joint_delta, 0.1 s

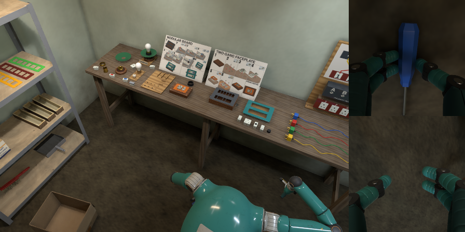R joints 72 96 -7 136 92 -95 83, 479 -291 583, 21 -1 -98, 92 -34 20, 46, tips 0 -32 146, 12 31 146, -12 30 146. L joints 53 49 -62 76 36 -43 -61, 355 280 19, 0 -2 -100, 42 91 -2, 23, tips 0 21 146, 12 -20 147, -12 -20 147. Torso joints 65. Base. Camera -560 -48 2171, 58 36 -73, 52 -85 0

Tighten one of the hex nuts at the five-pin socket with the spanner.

R500500500500500500500501t500500500i500501500m500501500 L500500500499500500500484t500487495i500509497m500508497 B500500500
